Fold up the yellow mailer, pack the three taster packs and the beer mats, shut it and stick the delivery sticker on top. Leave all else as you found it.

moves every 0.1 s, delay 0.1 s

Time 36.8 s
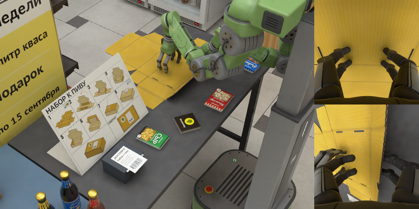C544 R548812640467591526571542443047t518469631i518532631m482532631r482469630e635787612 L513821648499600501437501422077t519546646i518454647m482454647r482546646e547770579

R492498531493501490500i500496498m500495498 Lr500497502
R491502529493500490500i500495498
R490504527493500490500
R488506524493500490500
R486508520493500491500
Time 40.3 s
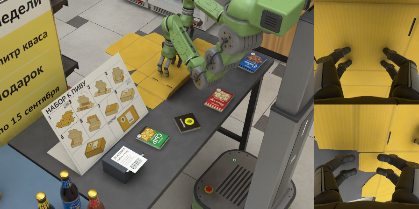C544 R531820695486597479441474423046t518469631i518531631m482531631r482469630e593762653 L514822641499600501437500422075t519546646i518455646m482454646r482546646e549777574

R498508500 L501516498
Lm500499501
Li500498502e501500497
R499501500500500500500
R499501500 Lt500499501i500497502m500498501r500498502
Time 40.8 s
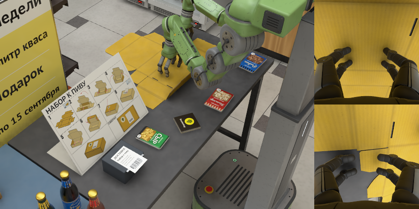C544 R530823695484597480440474424046t518469631i518531631m482531631r482469630e593762653 L514822641499600501437501422075t519547646i518456646m482455646r482547646e549776574

hold
Li500496502
R498501501 Lr500498502
Li500496502m500497501
Lt499499500r500497502
Li500495502
R498502501
Lt500499500
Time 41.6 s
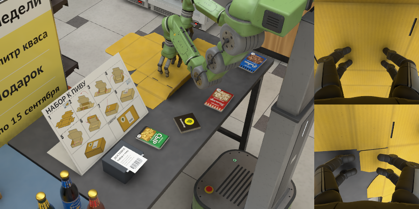C544 R530823695484597480440474424046t518469631i518531631m482531631r482469630e593762653 L514821641499600501437500422075t518546647i518455646m482455647r482546646e549776574

R497503500 Li500495502
R495505498
R494506495 Li500494502m500497500
R493505493
R493503494 Lm500497500
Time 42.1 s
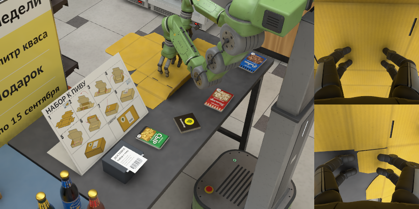C544 R528824694484597480440474424046t518469631i518531631m482531631r482469630e592763652 L514821641500600501437501422074t518546647i518455647m482454647r482546646e549776574

R495502496
R496502498498500501500t500502500 Lt501500500m500501500
R497501499497500502500t500504500r500502500 Li500492501r500496501
R497499499495500503500r500503500 Lt500501500
R498496500493500505500t500505500 Li500491501
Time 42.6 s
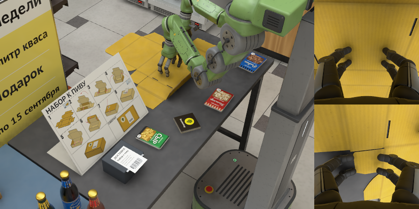C544 R528824693482596478440472425049t518466631i518531631m482531631r482467631e592762653 L514821641500600501437501422073t519545647i518456647m482453647r482547646e549776574

R498494500492500506500t500506499r500504499 Li500491501m500502500
R498495500492500506500 Lr500495502
R497495499493500505500t500507498r500505499 Li500490501
R497495498493500505500e503502505
R497494498495500504500t500507498e503505504 Li500489501m500503500e502504497
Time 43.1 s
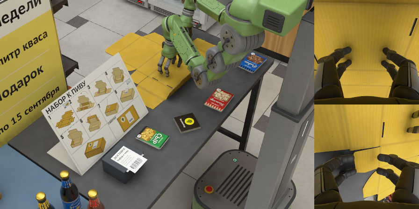C544 R528820693473590467444457429048t518467631i518531631m482531631r482468631e594762656 L514821641499600501437500422074t518546647i518456646m482453647r482547647e549777574

R496494497497500502500r500504499
R495494496
R494493495t500506499 Li500488501r500494502
R494492494
R493492493 Li500488501
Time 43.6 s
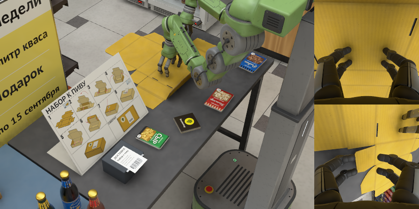C544 R527816692471589464445454431045t518470630i518531631m482531631r482470630e594762656 L514821641499600501437500422075t518546647i518455646m482454647r482547647e548777574

R493493493r500501501 Li500488501m500502499r500494501
R493494493 Li500487501
R492494492t500503500r500499502 Lm500501500
R492495492t500502501r500498502 Lm500498501
R495499496t500501501r500497502
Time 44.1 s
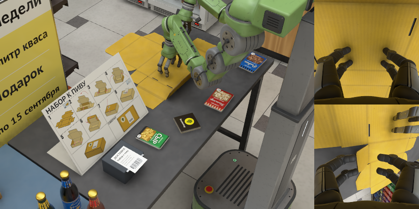C544 R525810690471589464445454431043t518472629i518531631m482531631r482472629e593762655 L514821641499600501437500422076t518546647i518454646m482456646r482546646e548777574

R501504503500500499500t500500501 Lm500499500
R506512510r500496503
R509520514501500499500t500498501 Li500488501m500499500
R508524513502500498500t500497500r500499500
R502525505r500500499 Lr500496502
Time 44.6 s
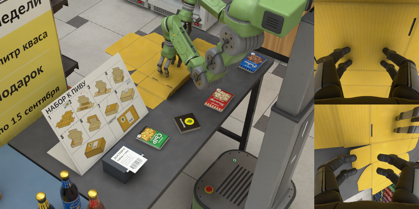C544 R528815693472590465444456430044t518471631i518531631m482531631r482468632e594762657 L514822641500600501437501422076t518545647i518454646m482454647r482545646e548777574

R495520497501500499500
R490510490
R488499487501500499500r500500499 Lt500501499r500496502
R490487489502500499500
R491481491502500499500 Lr500497502
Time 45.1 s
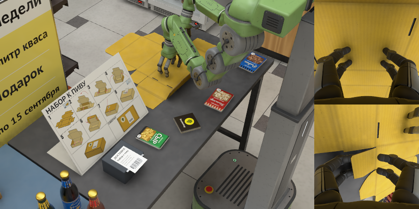C544 R525819689474591467443458429046t518469630i518531631m482531631r482469631e593763653 L514821641499600501437500422076t518546646i518454646m482454647r482545646e548777574

R491481491501500499500 Lt500500501
R492485493501500499500
R495492496r500501500
R497498500500500499500
R498500501
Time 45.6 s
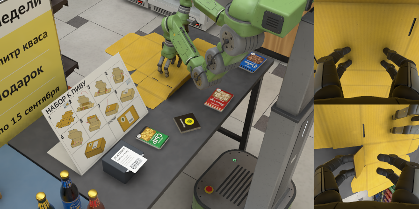C544 R522812685475592470443461428046t518469631i518531631m482531631r482468631e592763652 L514821641499600501437500422076t518546647i518454646m482454647r482545646e548777574

hold
Lr500497502
Rt500501500r500501500 Lt500499499r500498502
R498502501t500499501i500495500m500495500
R496502500502500498500
R494503498504500497500i500495500m500495500r500500499
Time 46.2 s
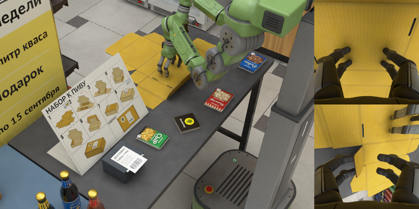C544 R521812685476592470442462428044t519468631i518528631m482528631r482469631e591763651 L514821641499600501437500422075t518546646i518454646m482454647r482546647e548777574

R494504498504500496500i500495500m500495500 Li500487501
R494506499505500495500i500495500m500495500
R493507498505500495500i500495500m500495500r500500501
R494508498505500496500i500495500m500495500
R494508499506500496500i500495500m500495500
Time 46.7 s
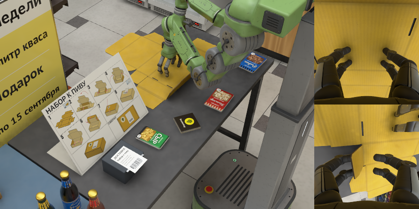C544 R519814684483596478440473425038t519468632i518521631m482521631r482468631e588762649 L514821641499600501437500422075t518545646i518454647m482454647r482546647e548777574

R495507500506500496500i500495500m500495500
R495507500506499495500i500495500m500495500 Li500487500
R495507501506500495500i500495500m500495500 Lr500499501
R495507501506500495500i500495500m500495500
R497507502506500495500i500495500m500495500
